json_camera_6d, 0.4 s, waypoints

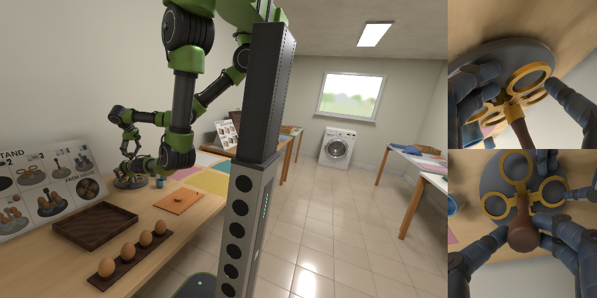R -512 31 1171, -11 96 27, -54 17 -83, 21, tips 0 -20 145, 12 18 146, -12 19 146. L -533 164 1131, -50 56 66, -83 -54 -16, 45, tips 0 32 146, 12 -31 147, -12 -30 147. Base. Camera 1381, 11 -96 -26
{"right": {"position": [-0.512, 0.031, 1.171], "rotation": [0.836, 0.231, -0.497, -0.538, 0.171, -0.825], "gripper": 0.021, "thumb": [0.000, -0.020, 0.145], "index": [0.012, 0.018, 0.146], "middle": [-0.012, 0.019, 0.146]}, "left": {"position": [-0.533, 0.164, 1.131], "rotation": [-0.266, 0.627, -0.732, -0.827, -0.539, -0.161], "gripper": 0.045, "thumb": [0.000, 0.032, 0.146], "index": [0.012, -0.031, 0.147], "middle": [-0.012, -0.030, 0.147]}, "base": [0.000, 0.000, 0.000]}

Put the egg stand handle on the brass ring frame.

{"right": {"position": [-0.514, 0.033, 1.172], "rotation": [0.835, 0.233, -0.499, -0.539, 0.164, -0.826], "gripper": 0.028, "thumb": [0.000, -0.024, 0.145], "index": [0.012, 0.022, 0.146], "middle": [-0.012, 0.022, 0.146]}, "left": {"position": [-0.532, 0.171, 1.132], "rotation": [-0.266, 0.626, -0.733, -0.827, -0.539, -0.161], "gripper": 0.058, "thumb": [0.000, 0.032, 0.146], "index": [0.012, -0.055, 0.148], "middle": [-0.012, -0.030, 0.147]}, "base": [0.000, 0.000, 0.000]}
